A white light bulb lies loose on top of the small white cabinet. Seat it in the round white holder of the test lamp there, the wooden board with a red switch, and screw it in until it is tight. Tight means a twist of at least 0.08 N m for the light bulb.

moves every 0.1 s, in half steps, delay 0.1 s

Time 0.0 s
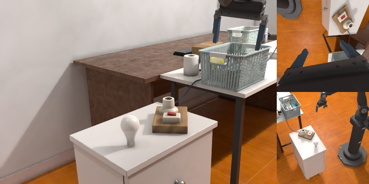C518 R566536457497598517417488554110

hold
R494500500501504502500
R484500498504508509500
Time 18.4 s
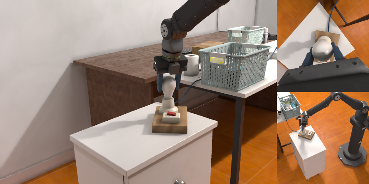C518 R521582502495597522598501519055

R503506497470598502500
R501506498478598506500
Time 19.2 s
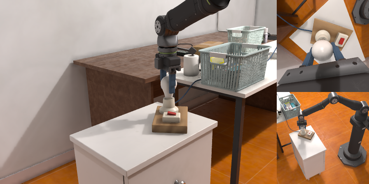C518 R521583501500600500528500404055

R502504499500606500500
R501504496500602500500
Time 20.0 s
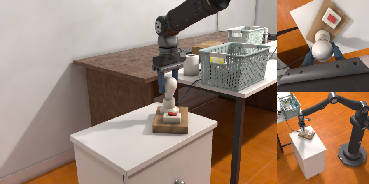C518 R522583501500600500422500437055

hold
R499504498500500500514
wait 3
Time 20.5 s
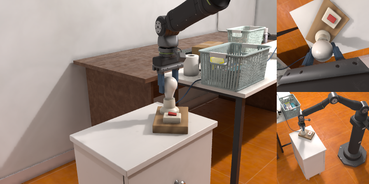C518 R522583501500600500422500438055

hold
hold
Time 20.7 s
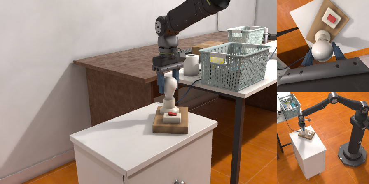C518 R522583501500600500422500438069

R498500499500486500500
R500500500500460500500
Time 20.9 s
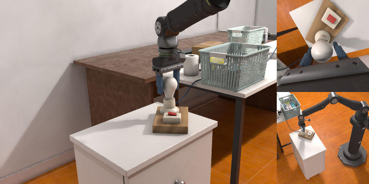C518 R522583501500600500422500438069

R500500500500434500500
R500500500500414500500
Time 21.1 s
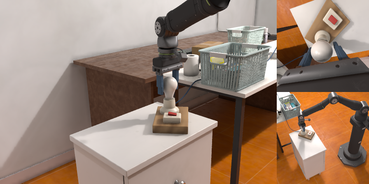C518 R521583501500600500431500428069

R501500498500402500500
R501500498500398500500
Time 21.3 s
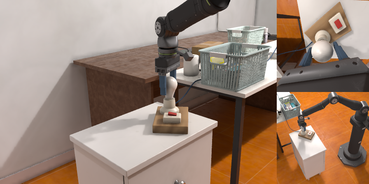C518 R521583501500600500456500410069

R500500500500396500500
R500500500500396500500
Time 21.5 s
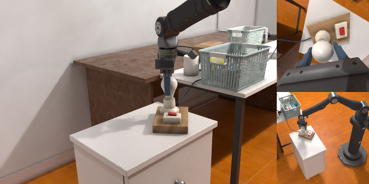C518 R522583501500600500492500400069

R501500498500398500500
R501502498500396500500
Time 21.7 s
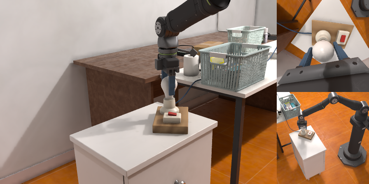C518 R522584501500600500531500405069

R500502500500394500500
R502502501500398500500
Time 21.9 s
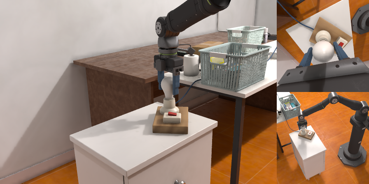C518 R522584500500600500565500424069

R502500499500398500500
R501500498500398500500
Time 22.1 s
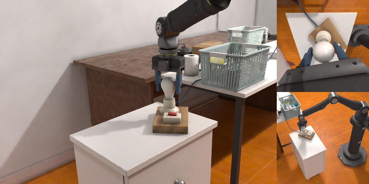C518 R522584500500600500589500454069

R501502498500398500500
R500502500500398500500
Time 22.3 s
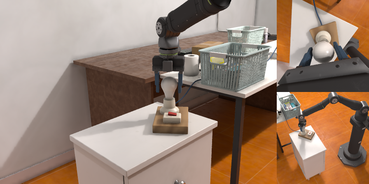C518 R522584500499600500599501490069

R500502500500398500500
R501500498500396500500
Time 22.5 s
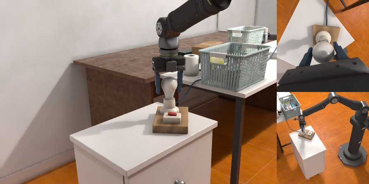C518 R522584500499600500596501527069

R501500498500396500500
R500500500500398500500
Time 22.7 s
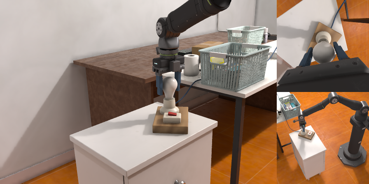C518 R522584500499600500579501562069

R500502500500396500500
R500500500502398501500
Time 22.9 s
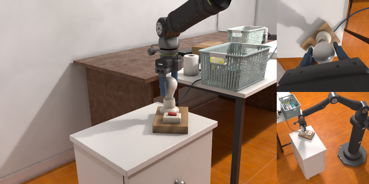C518 R522584500499600499550501587069

R500500500502396501500
R500500500502398501500
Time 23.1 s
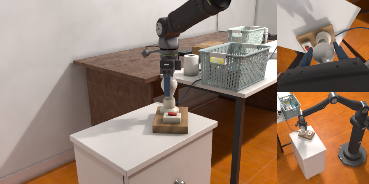C518 R522584500499600500513501599069

R500502500500396500500
R500500500501398498500
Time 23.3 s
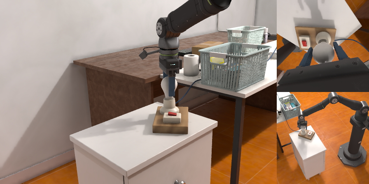C518 R522584500499600500475500597069

R500500500500396500500
R500498500500398500500
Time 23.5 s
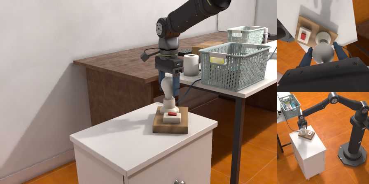C518 R522584500500600500441500580069

R502500501502398501500
R500500500502396501500
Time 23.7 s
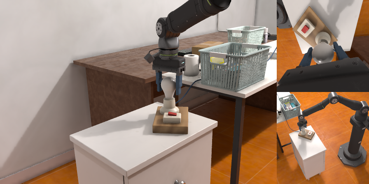C518 R522584500500600499415500553069

R500500500500404500500
R498500499500420500500
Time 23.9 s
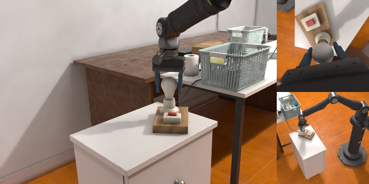C518 R522584500500600500402500517069

R500500500500450500500
R500500500500476500500
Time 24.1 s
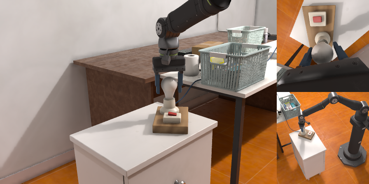C518 R522584500500600500401500487069

hold
hold
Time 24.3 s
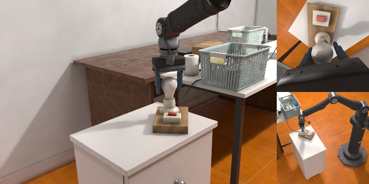C518 R522584500500600500403500477069

R500500500500502500483
hold
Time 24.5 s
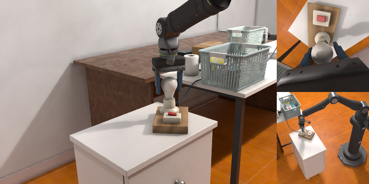C518 R522584500500600500403500476069

hold
hold
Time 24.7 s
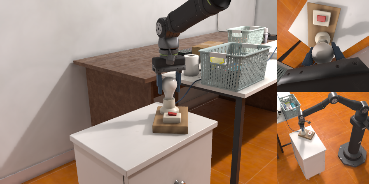C518 R522584500500600500403500477056

R501500498500504500500
R499502498500526500500
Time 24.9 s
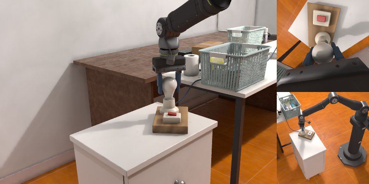C518 R522584500500600500403499477056

R498502499500552500500
R498502499500576500500
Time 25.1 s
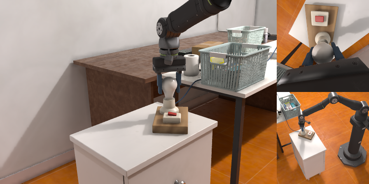C518 R522584500499600500401499490056

R500502500500594500500
R500502500498602499500
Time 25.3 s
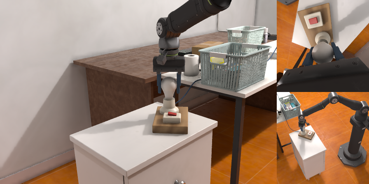C518 R522584500499600500402499520056

R501502498498604499500
R501502498499606498500
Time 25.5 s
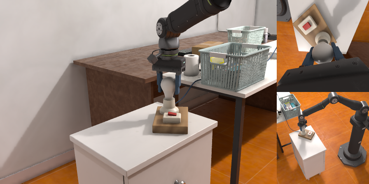C518 R522584500499600500417499556056

R501502498499602498500
R501502498498604499500
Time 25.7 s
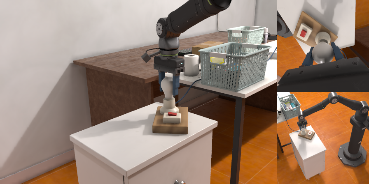C518 R522584500499600500444499583056

R501502498498604499500
R501502498498604499500
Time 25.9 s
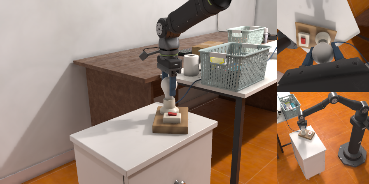C518 R522584500499600500479500598056

R501502498498604499500
R501502498498604499500
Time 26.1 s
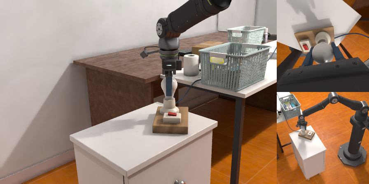C518 R522585500499600501517500598056

R501502498498604499500
R501502496498606499500
